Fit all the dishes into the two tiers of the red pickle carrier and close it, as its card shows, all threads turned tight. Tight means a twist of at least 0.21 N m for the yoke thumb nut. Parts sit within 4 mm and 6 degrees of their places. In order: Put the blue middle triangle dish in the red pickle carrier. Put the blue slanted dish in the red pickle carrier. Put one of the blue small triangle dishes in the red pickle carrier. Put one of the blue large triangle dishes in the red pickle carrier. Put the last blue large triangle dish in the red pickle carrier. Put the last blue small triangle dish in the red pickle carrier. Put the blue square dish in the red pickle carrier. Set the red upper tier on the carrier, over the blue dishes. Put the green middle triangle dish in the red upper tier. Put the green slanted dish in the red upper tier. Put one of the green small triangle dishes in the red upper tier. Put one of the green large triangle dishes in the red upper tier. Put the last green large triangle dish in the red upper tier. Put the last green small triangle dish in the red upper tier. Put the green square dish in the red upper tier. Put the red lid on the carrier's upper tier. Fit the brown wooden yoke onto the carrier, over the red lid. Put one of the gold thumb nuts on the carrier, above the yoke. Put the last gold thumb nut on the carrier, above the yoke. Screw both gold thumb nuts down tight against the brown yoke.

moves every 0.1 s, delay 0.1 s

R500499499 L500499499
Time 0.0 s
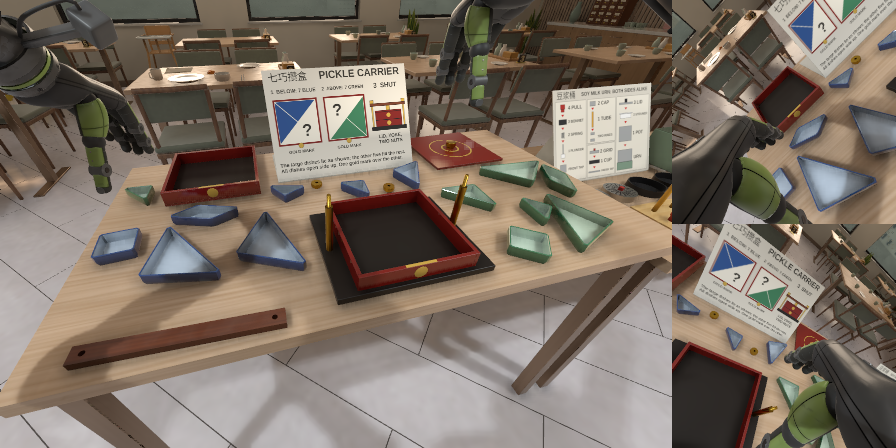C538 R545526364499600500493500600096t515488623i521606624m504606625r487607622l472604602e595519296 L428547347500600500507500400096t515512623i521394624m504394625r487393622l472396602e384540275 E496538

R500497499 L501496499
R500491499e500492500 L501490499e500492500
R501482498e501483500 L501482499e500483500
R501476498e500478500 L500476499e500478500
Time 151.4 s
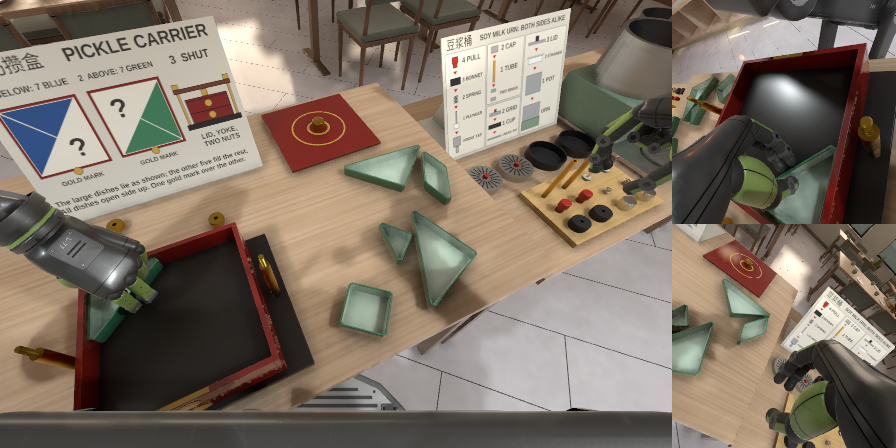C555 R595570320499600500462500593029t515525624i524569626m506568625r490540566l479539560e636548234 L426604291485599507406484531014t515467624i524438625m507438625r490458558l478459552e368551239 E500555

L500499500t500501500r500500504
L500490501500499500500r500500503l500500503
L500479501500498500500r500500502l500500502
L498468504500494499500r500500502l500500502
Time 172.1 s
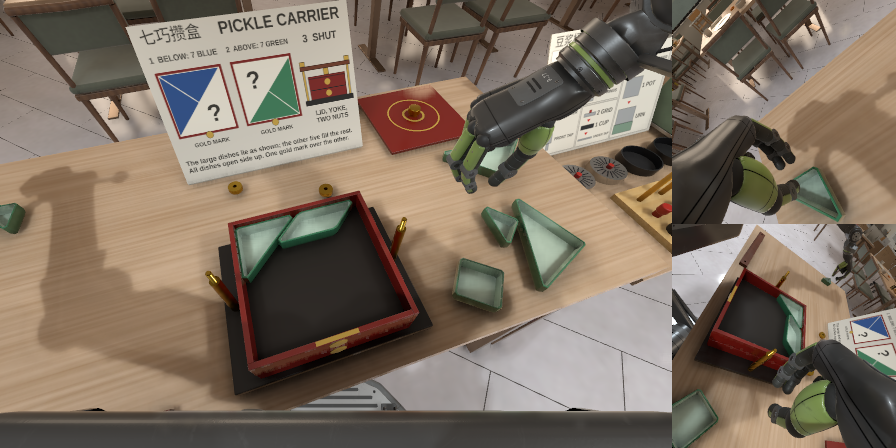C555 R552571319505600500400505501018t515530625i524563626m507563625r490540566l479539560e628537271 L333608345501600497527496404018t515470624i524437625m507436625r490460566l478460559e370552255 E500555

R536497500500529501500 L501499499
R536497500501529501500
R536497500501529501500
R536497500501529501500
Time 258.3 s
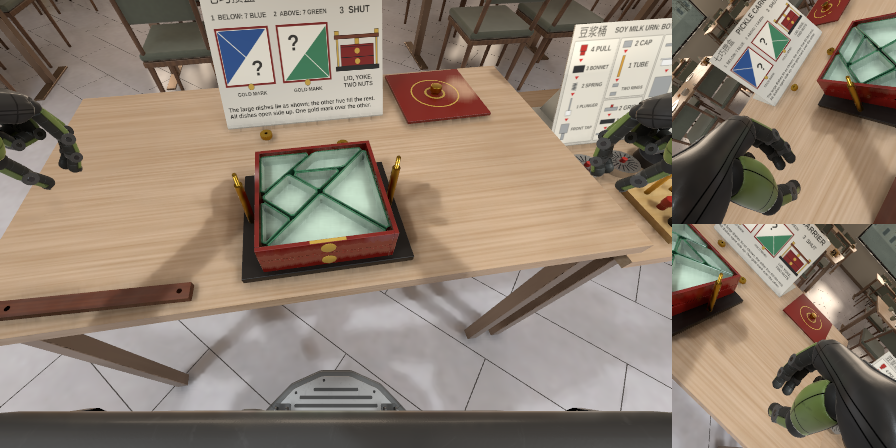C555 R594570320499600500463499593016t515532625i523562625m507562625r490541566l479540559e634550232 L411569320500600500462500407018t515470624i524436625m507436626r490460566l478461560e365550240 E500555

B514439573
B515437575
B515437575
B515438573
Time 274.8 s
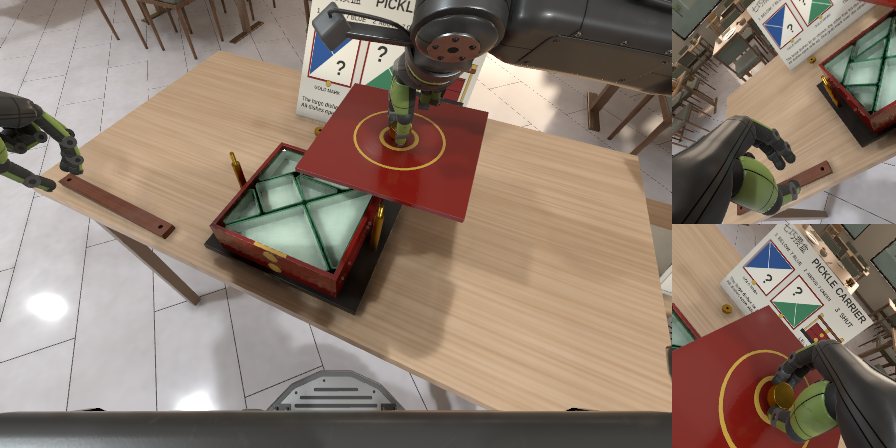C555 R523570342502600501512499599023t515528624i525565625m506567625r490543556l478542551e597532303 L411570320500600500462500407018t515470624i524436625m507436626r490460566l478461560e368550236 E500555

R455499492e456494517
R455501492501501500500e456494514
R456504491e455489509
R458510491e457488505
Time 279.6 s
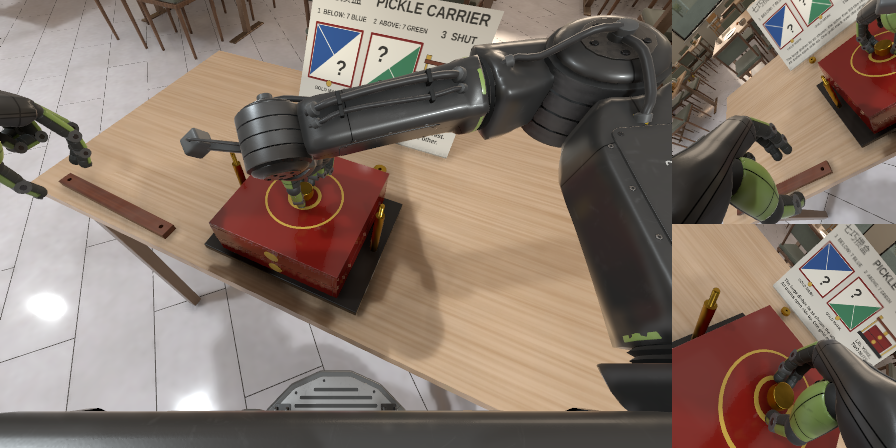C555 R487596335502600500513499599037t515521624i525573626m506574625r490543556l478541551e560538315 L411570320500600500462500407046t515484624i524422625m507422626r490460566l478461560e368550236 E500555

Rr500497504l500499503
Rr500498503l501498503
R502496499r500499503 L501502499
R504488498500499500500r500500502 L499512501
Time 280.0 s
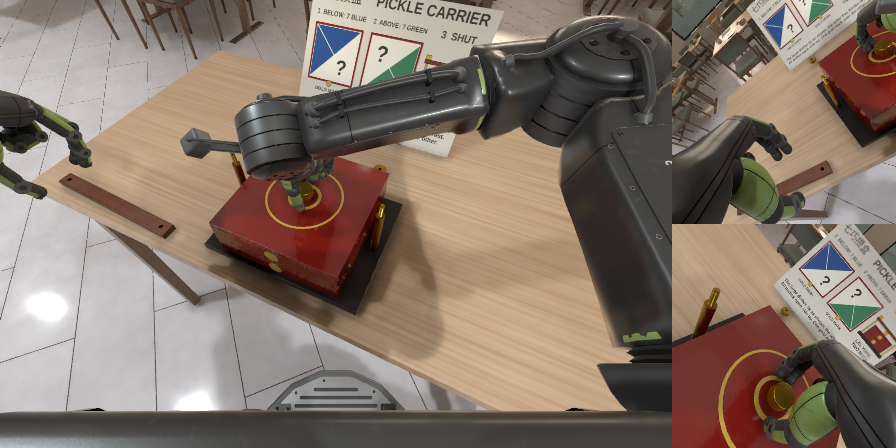C555 R487597335502600500513499599047t515516624i524578625m506578625r490539562l478539556e560538315 L411570320500600500462500407046t515484624i524422625m507422626r490460566l478461560e368550236 E500555

R508478498r500500502l500500501 L495521506500501500500
R517472497500497500500r500501501l500501501 L486525515
R528470495500496500500r500501501 L478526524500502500500
R538472494500494500500l500501501 L472523532501503501500
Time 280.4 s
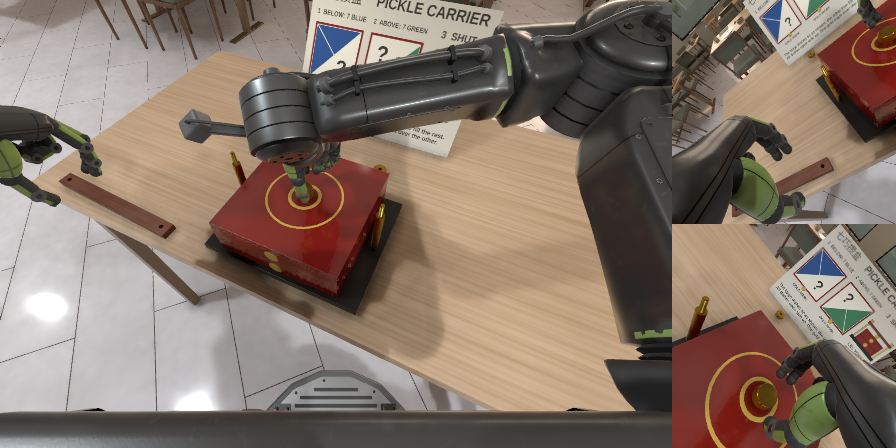C555 R491589335502600501510499599047t515516624i524578625m506578625r490539565l479538558e565534314 L408578324500600500461500408046t515484624i524422625m507422626r490460566l478461560e369550236 E500555

R545476493499493500500e550490486 L468520536501503501500
R549481492499493501500e554491480 L467521536500503500500
R550485491499493501500e555498476 L469525534501503500500
R550488491499493500500e554505473 L474533528501502501500
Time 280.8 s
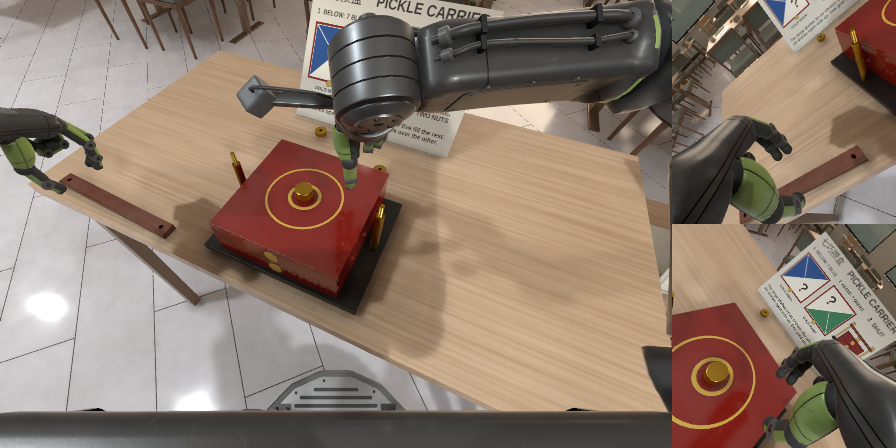C555 R509578332501600501501499600047t515516624i524578625m506578625r490540566l479539559e587529308 L394589339500600499457499410046t515484624i524422625m507422626r490460566l478461560e369549245 E500555

R551490491500493500500e554507467 L480539522501502501500
R551492491500493500500e552507461 L487539514
R550493491499493500500e548512458 L493535506
R551493491499493500500e545515453 L497529502
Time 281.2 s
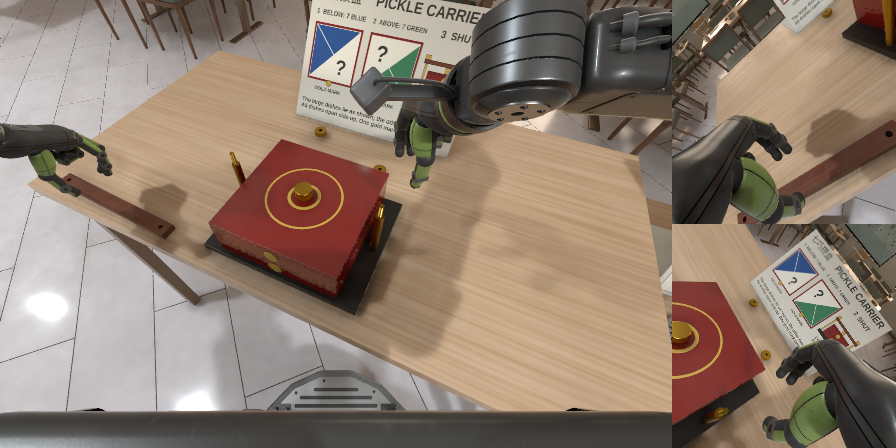C555 R531574328501600501490499599047t515516624i524578625m506578625r490540566l479539559e610532293 L385605349500600500454500411046t515484624i524422625m507422626r490460566l478461560e370550254 E500555

R551495492499493500500e541516449 L500519501
R552496492500493500500 L501510499
R551496492500493500500
R551497491499494500500
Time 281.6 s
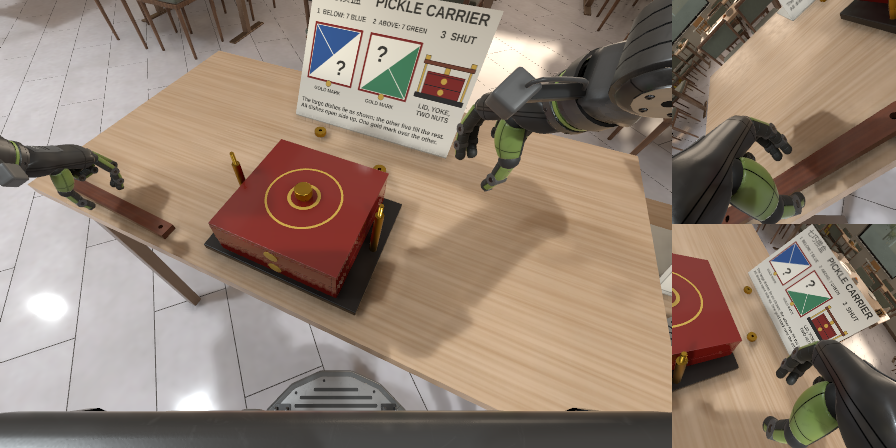C555 R553572325501600501479499598047t515516624i524578625m506578625r490540566l479539559e628539271 L383615350500600500454500411046t515484624i524422625m507422626r490460566l478461560e370552256 E500555

R552498492499494501500
R550498492500493501500
R548498492500494500500
R542499493500495500500
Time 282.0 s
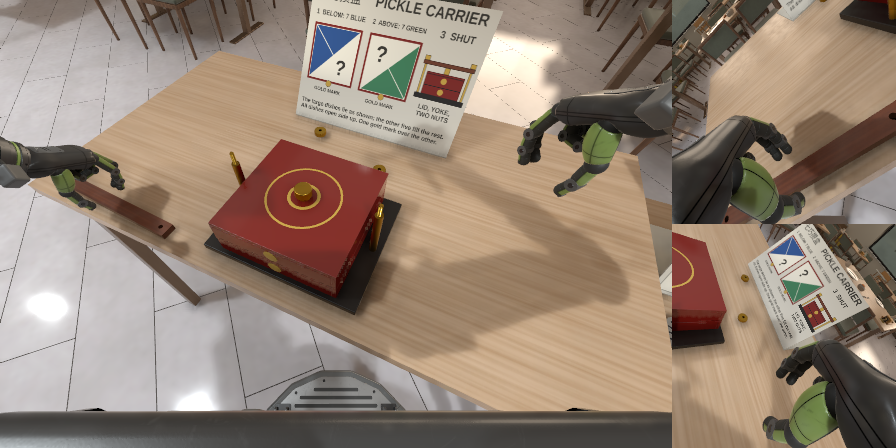C555 R576571322499600500470499595047t515516624i524578625m506578625r490540566l479539559e636547248 L384615350500600500454500411046t515484624i524422625m507422626r490460566l478461560e370552256 E500555

R536499495500495500500
R527499496
R519499497500498499500
R509499498
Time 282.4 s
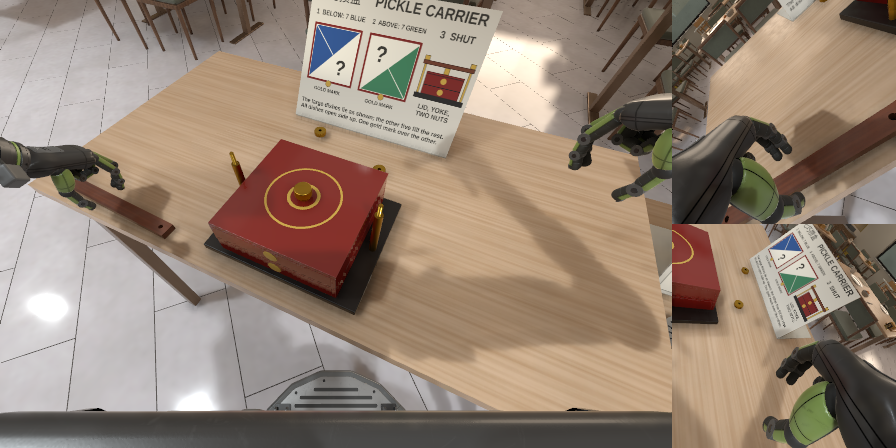C555 R591571320499600501464499593047t515516624i524578625m506578625r490540566l479539559e636550236 L384615350500600500454500411046t515484624i524422625m507422626r490460566l478461560e370552256 E500555

hold
R500500500
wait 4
R499500500
hold
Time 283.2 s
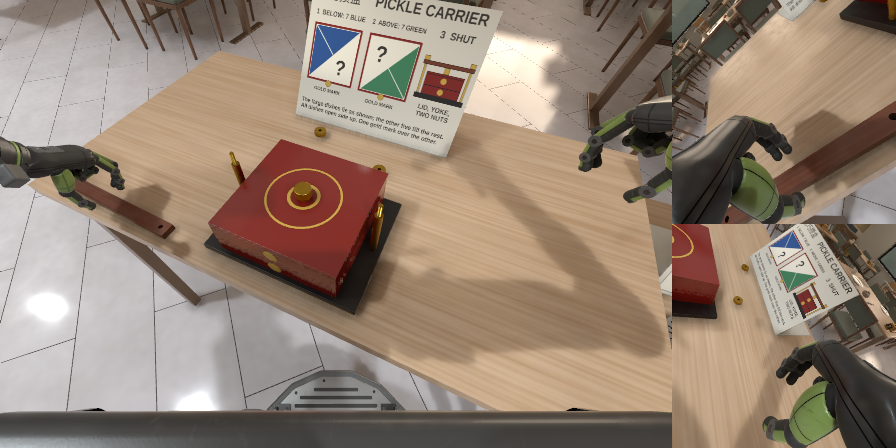C555 R594571320500600501463500593047t515516624i524578625m506578625r490540566l479539559e636550235 L384615350500600500454500411046t515484624i524422625m507422626r490460566l478461560e370552256 E500555

hold
L500500500
L500507501
L500513501
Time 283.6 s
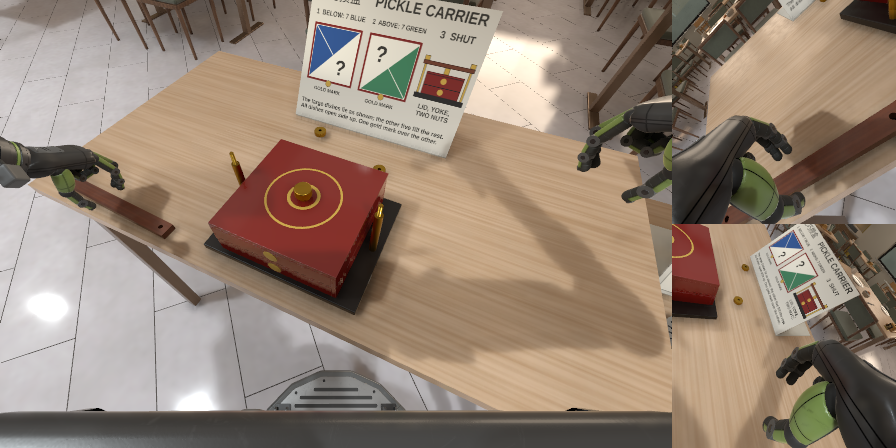C555 R593571320500600501463500593047t515516624i524578625m506578625r490540566l479539559e636550235 L383615351500600500454500411046t515484624i524422625m507422626r490460566l478461560e370552256 E500555

L501513500
L501510500
L500505500
hold
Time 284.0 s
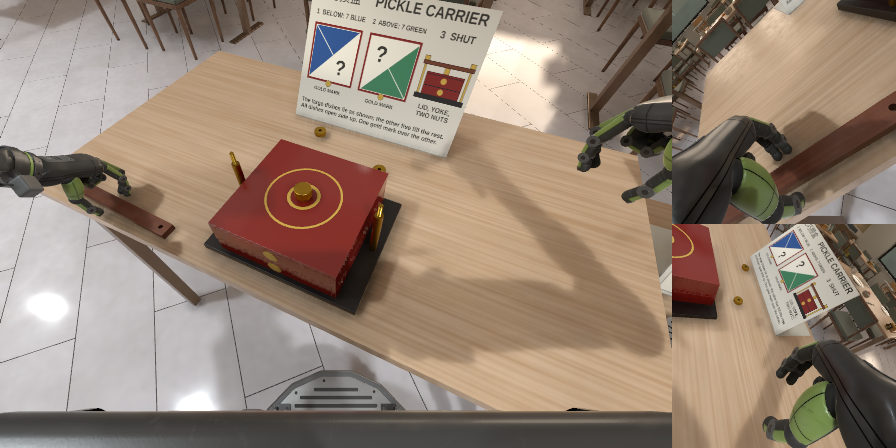C555 R593571320500600501463500593047t515516624i524578625m506578625r490540566l479539559e636550235 L384621351500600500454500411046t515484624i524422625m507422626r490460566l478461560e371553258 E500555

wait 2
L500500499
L500502499
L500502499
L500502500
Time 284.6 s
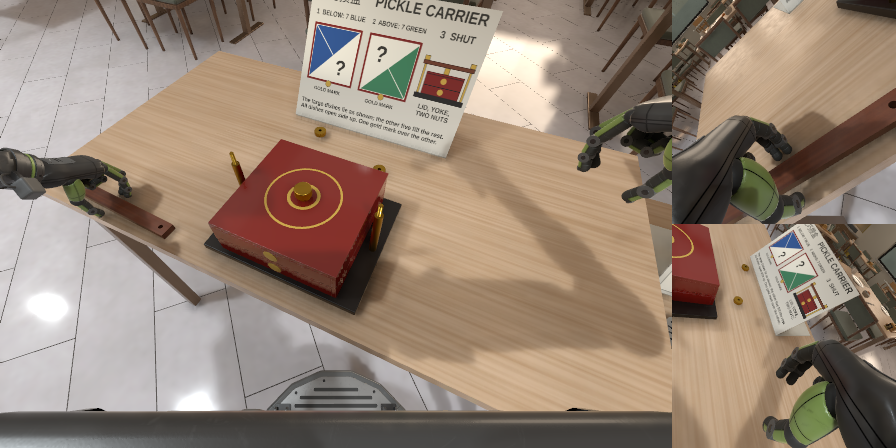C555 R593571320500600501463500593047t515516624i524578625m506578625r490540566l479539559e636550235 L383622351500600500454500411046t515484624i524422625m507422626r490460566l478461560e371554258 E500555

L500502500
L501502500
L500499499
hold
L500499500
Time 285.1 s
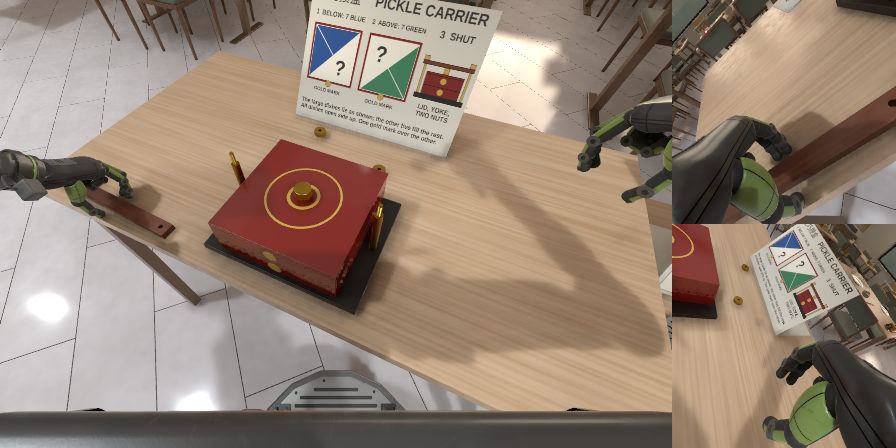C555 R593571320500600501463500593047t515516624i524578625m506578625r490540566l479539559e636550235 L383622351500600500454500411046t515484624i524422625m507422625r490460566l478461560e371554258 E500555

hold
Lm499500500
hold
Lt500494500i500505500m500505500
Lt500495500
Lt500495500i500505500m500505500
Lt500496500i500505500m500505500
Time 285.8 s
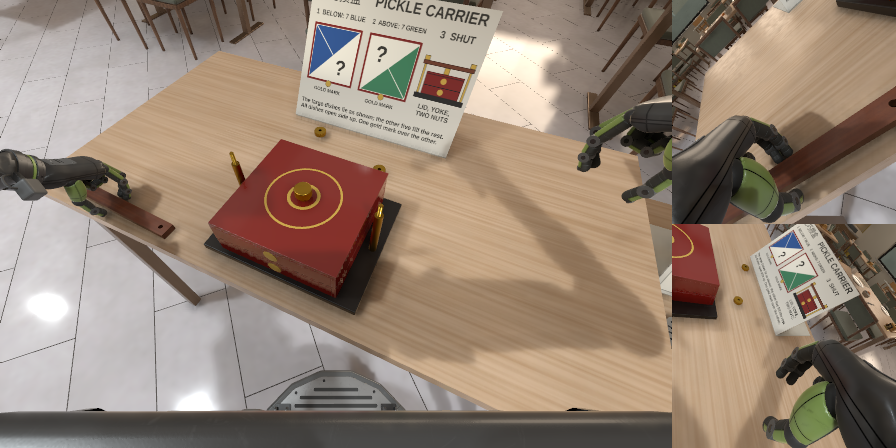C555 R593571320500600501463500593047t515516624i524578625m506578625r490540566l479539559e636550235 L383622351500600500454500411038t515480624i524427625m506427625r490460566l478461560e371554258 E500555

Lt500496500i500505500m500505500
Lt500496500i500505500m500505500
Lt500496500i500505500m500506500
Lt500495500i500505500m500506500
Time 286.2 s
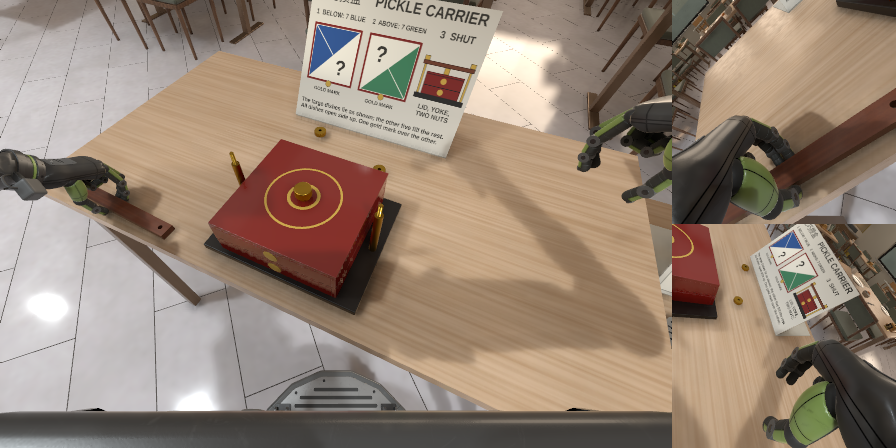C555 R593571320500600501463500593047t515516624i524578625m506578625r490540566l479539559e636550235 L383622351500600500454500411028t515476625i524432626m506432626r490460566l478461560e371554258 E500555

Lt500496499i499502499m500502499
Lt501486496i499506498m500506497r500499498l501499498
Lt502476493i498510497m500510495r500500497
Lt502474492i498512497m499512495r500500497l501500497
Lt502474492i498513496m499513495r500500497l500500498
Lr500500497l500500498
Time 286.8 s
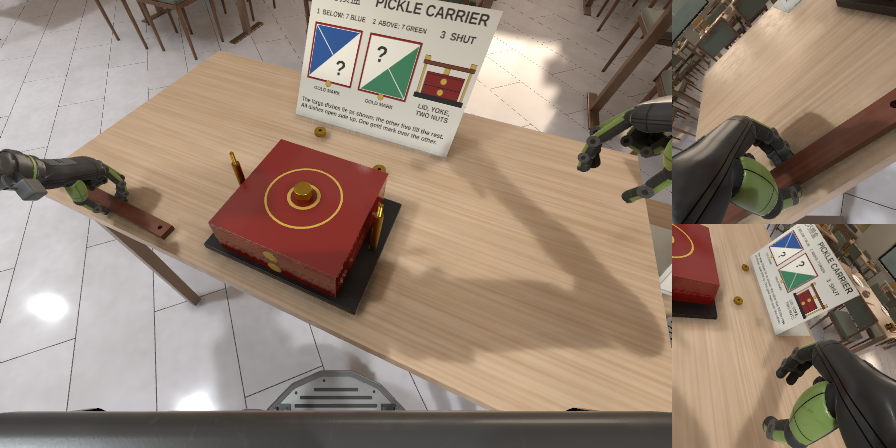C555 R593571320500600501463500593047t515516624i524578625m506578625r490540566l479539559e636550235 L384622351500600500454500411024t515474624i524434625m506434625r490460563l479460557e371554258 E500555

Lr500500497l500500498
Lr500500497l501499498
hold
L500498500r500499497l500499498
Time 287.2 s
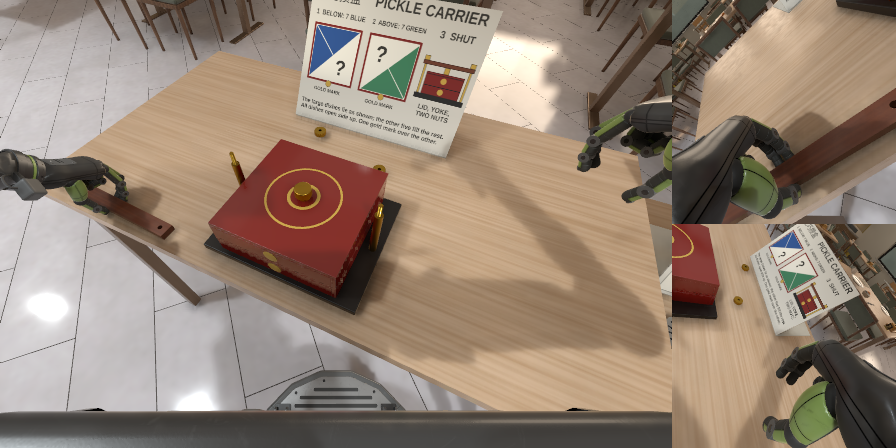C555 R593571320500600501463500593047t515516624i524578625m506578625r490540566l479539559e636550235 L383622351500600500454500411024t515474624i524435625m506434625r490460559l479460554e371554258 E500555

hold
hold
L501495499r499499499l500499498
L501489499
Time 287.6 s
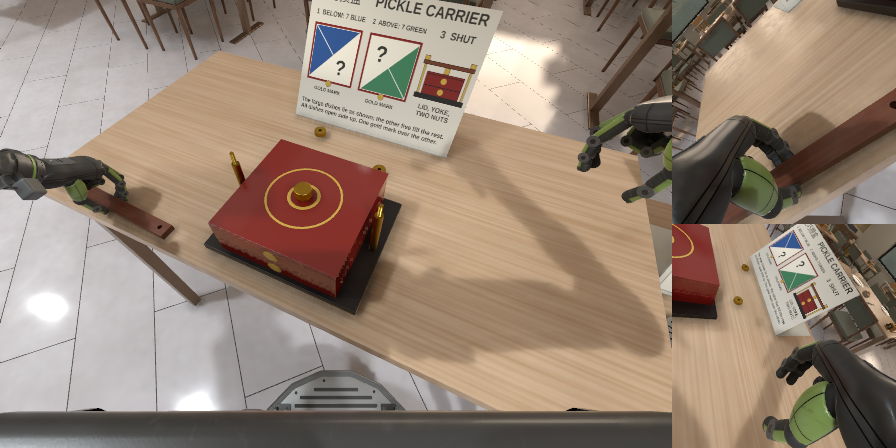C555 R594571320500600501463500593047t515516624i524578625m506578625r490540566l479539559e636550235 L383622351500600500454500411024t515474624i524435625m506435625r490459557l479459552e371554258 E500555

L501482499
L503476499r500498499
L506472499
L509467499
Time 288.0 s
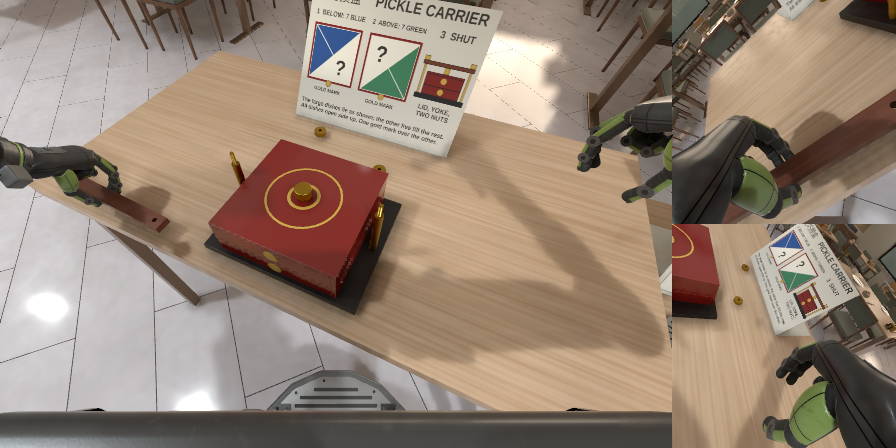C555 R594571320500600501463500593047t515516624i524578625m506578625r490540566l479539559e636550235 L384614351500600500454500411024t515474624i524435625m506435625r490457556l478458551e370553256 E500555

L513463498
L519461497
L527462496
L533465495499500500500
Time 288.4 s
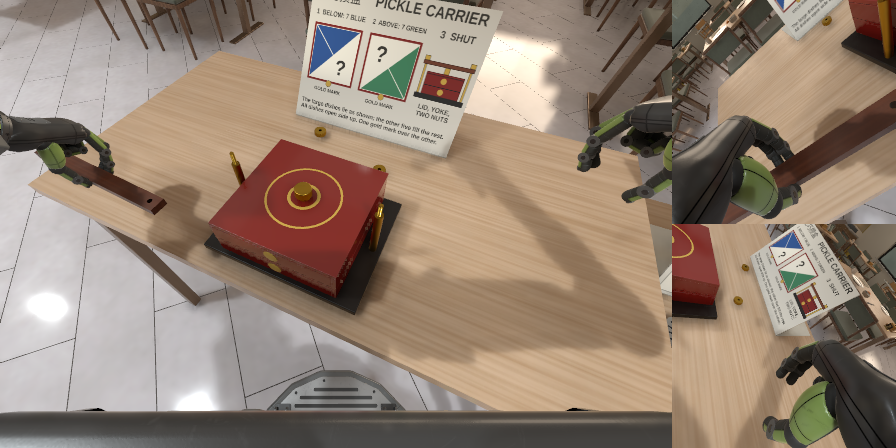C555 R594571320500600501463500593047t515516624i524578625m506578625r490540566l479539559e636550235 L391598350500600501454500411024t515474624i524435625m506435625r490457556l478458551e370550254 E500555

L538468495
L541473495
L544477494
L546481493e504491511
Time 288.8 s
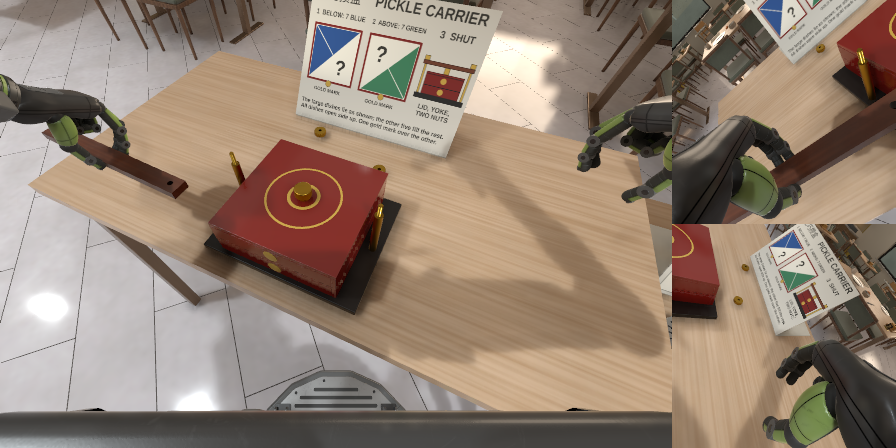C555 R593571320500600501463500593047t515516624i524578625m506578625r490540566l479539559e636550235 L408585347499600500455500411024t515474624i524435625m506435625r490457556l478458551e370548256 E500555

L547484493500499499500
L546487493
L548490493
L548492493
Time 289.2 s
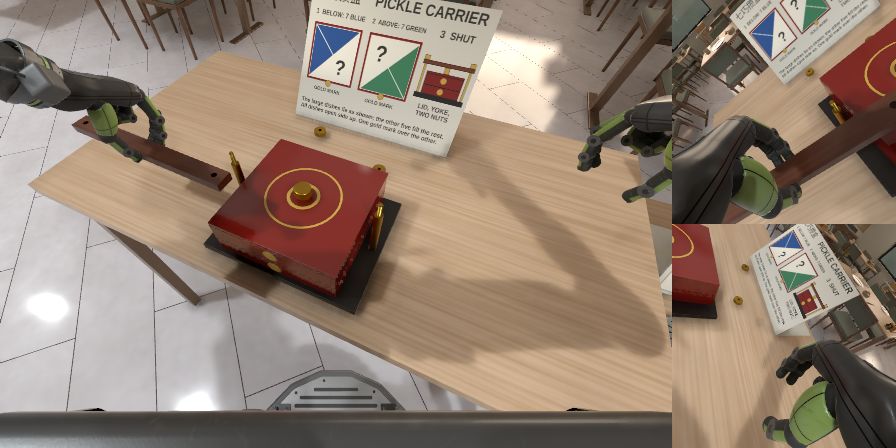C555 R593571320500600501463500593047t515516624i524578625m506578625r490540566l479539559e636550235 L428579344500600500456500410024t515474624i524435625m506435625r490457556l478458551e372545262 E500555

L549493493
L548494493500499500500
L548496493e517488530
L548498493e521485531
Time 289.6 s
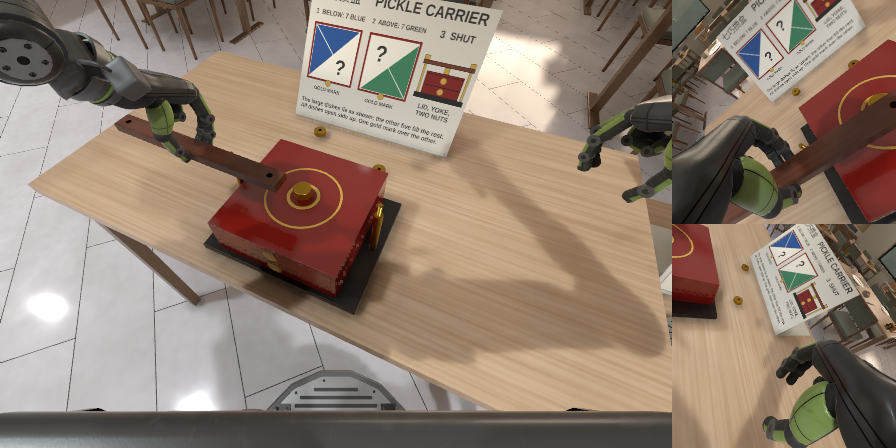C555 R593571320500600501463500593047t515516624i524578625m506578625r490540566l479539559e636550235 L450577341499600500456500410024t515474624i524435625m506435625r490457556l478458551e377542273 E500555

L548499493
L547501493
L543501493500499500500
L539503493
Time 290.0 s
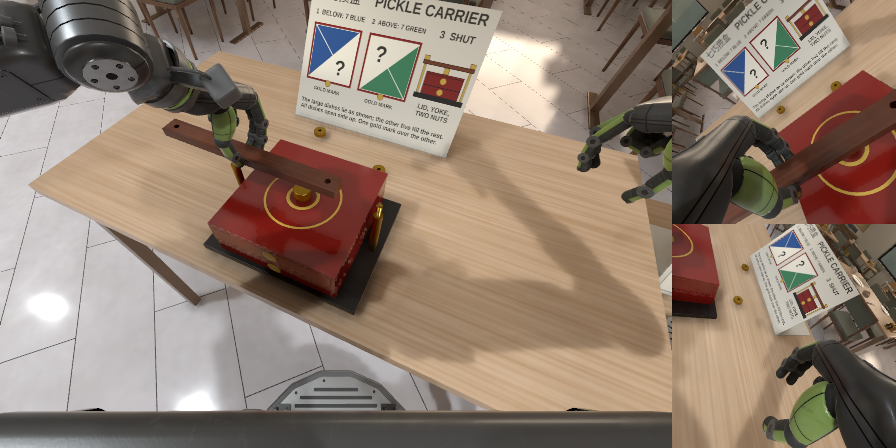C555 R593571320500600500463500593047t515516624i524578625m506578625r490540566l479539559e636550235 L471577339499600500457500410024t515474624i524435625m506435625r490457556l478458551e386537287 E500555

L533504494
L528505495
L521506496
L514508497e512498509
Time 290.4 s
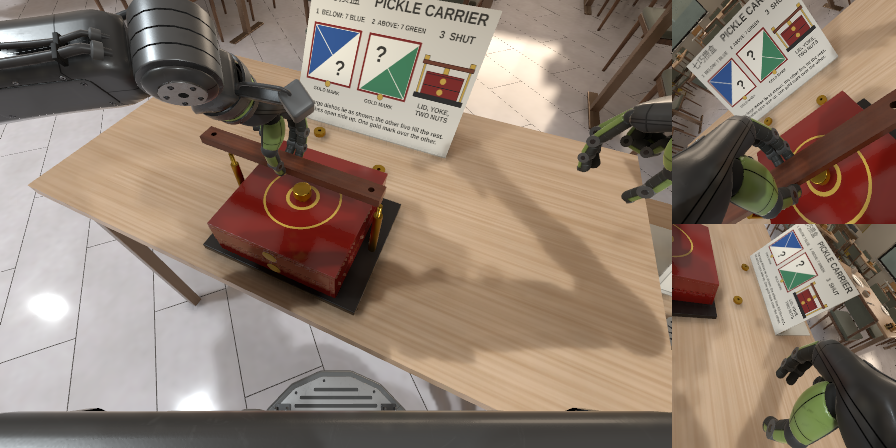C555 R593571320500600500463500593047t515516624i524578625m506578625r490540566l479539559e636550235 L485579336499600500457500410024t515474624i524435625m506435625r490457556l478458551e397535298 E500555

L507507498
L502502498
hold
hold
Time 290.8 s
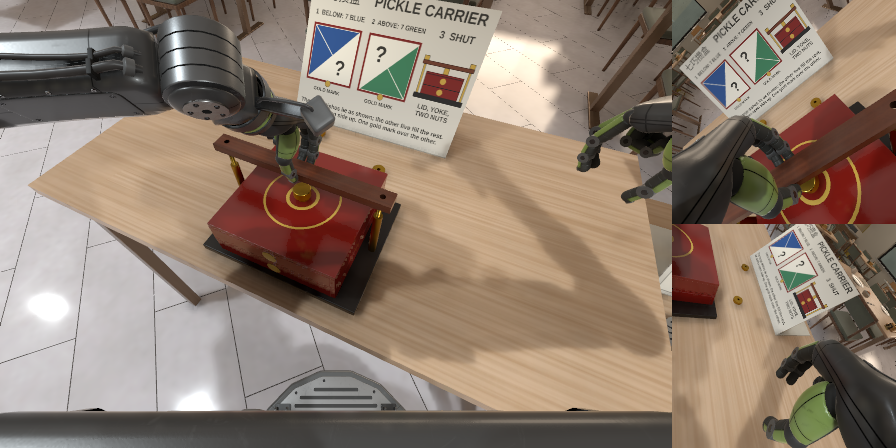C555 R593571320500600501463500593047t515516624i524578625m506578625r490540566l479539559e636550235 L488582336499600500457500410024t515474624i524435625m506435625r490457556l478458551e401535300 E500555

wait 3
L498499500500499500500
hold
L498499499
hold
hold
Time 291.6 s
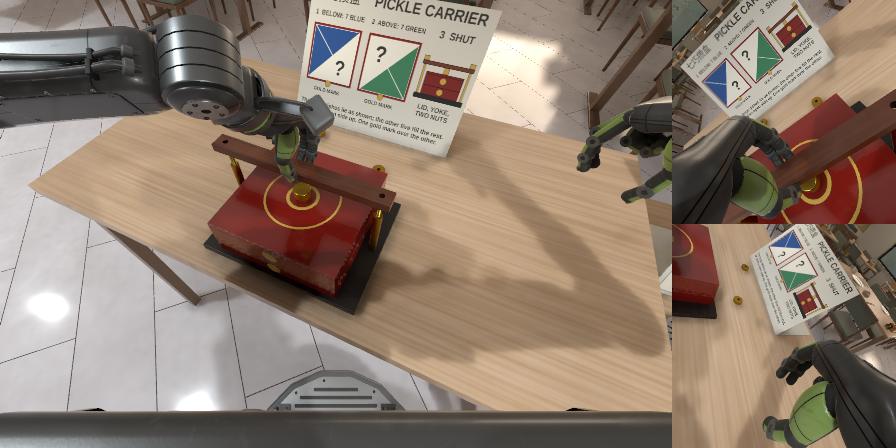C555 R593571320500600500463500593047t515516624i524578625m506578625r490540566l479539559e636550235 L487582336499600500458500409024t515474624i524435625m506435625r490457556l478458551e401535300 E500555

L499501499500500499500
L499504499
L499503499500500499500
hold
hold
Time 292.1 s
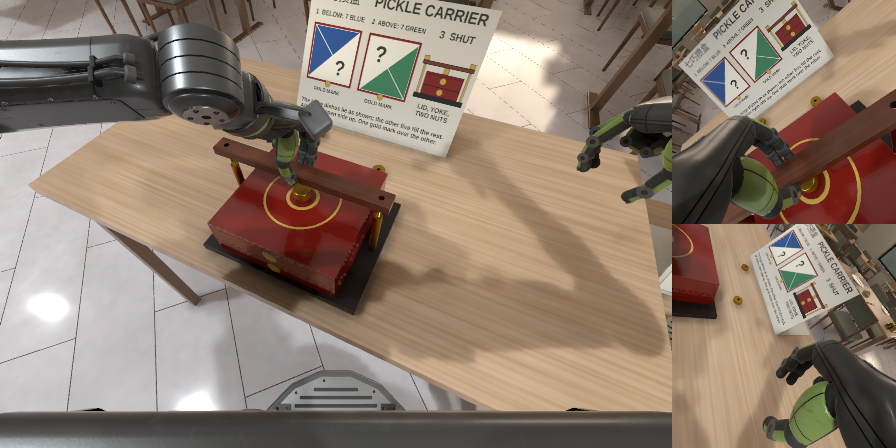C555 R593571320500600501463500593047t515516624i524578625m506578625r490540566l479539559e636550235 L488584336500600500458500409024t515474624i524435625m506435625r490457556l478458551e400536300 E500555

hold
L499500499
L499501500499500499500
L499503499
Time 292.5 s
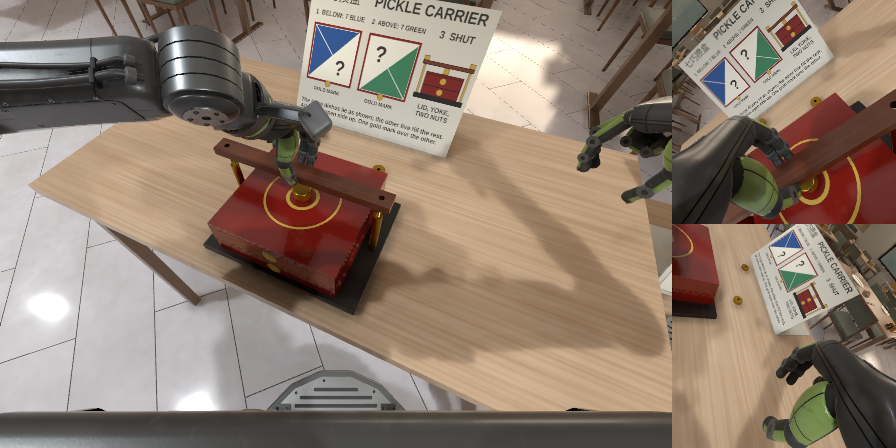C555 R593571320500600501463500593047t515516624i524578625m506578625r490540566l479539559e636550235 L488584336500600500458500409024t515474624i524435625m506435625r490457556l478458551e400536300 E500555

L499503499
L499503499
L499503499
hold
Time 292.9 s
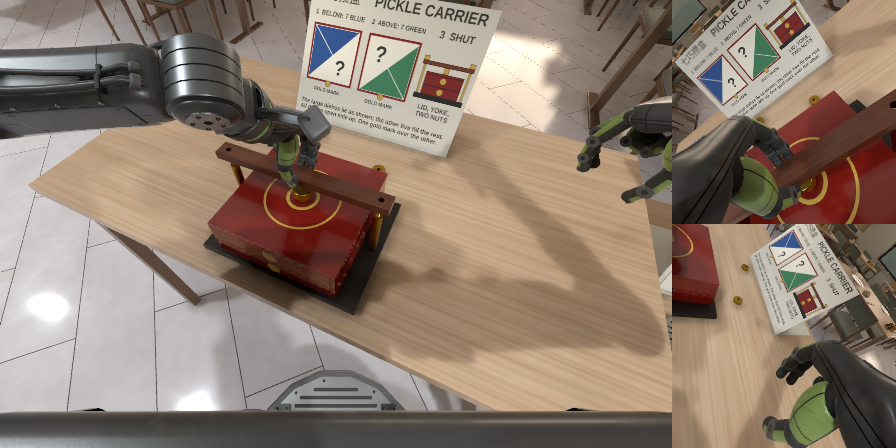C555 R593571320500600501463500593047t515516624i524578625m506578625r490540566l479539559e636550235 L488586336501600499458500409024t515474624i524435625m506435625r490457556l478458551e400537300 E500555

hold
hold
L499500499
L499502499
L499503499
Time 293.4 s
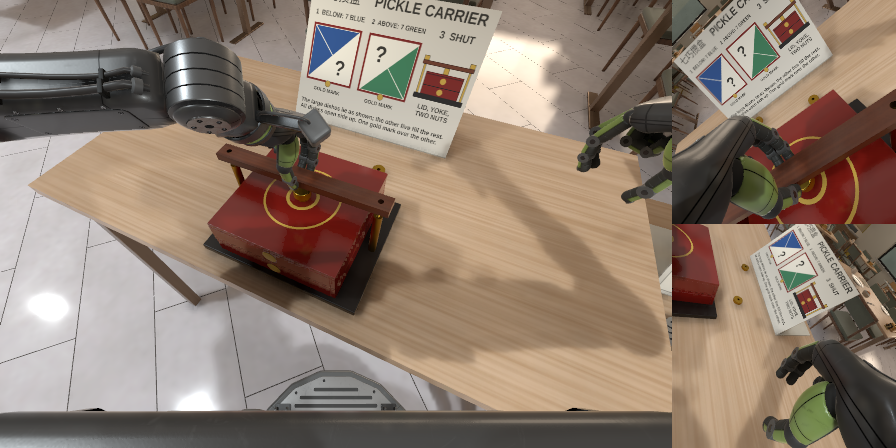C555 R593571320500600501463500593047t515516624i524578625m506578625r490540566l479539559e636550235 L488587336501600499458500409024t515474624i524435625m506435625r490457556l478458551e400538300 E500555

L499504499501501500500
L499504499
L499504499500500501500
L499504499
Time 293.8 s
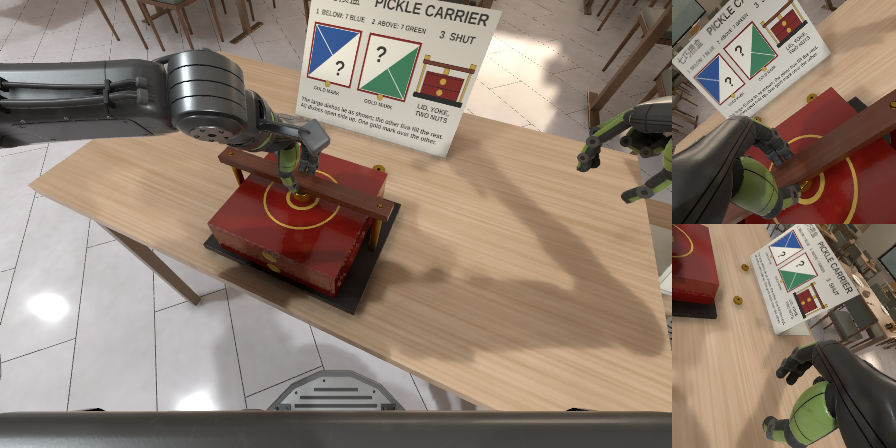C555 R593571320500600501463500593047t515516624i524578625m506578625r490540566l479539559e636550235 L488589336501600500457500410024t515474624i524435625m506435625r490457556l478458551e400539300 E500555

L499504499
L499504499t502474491i499512497m499512496
L499504499
hold
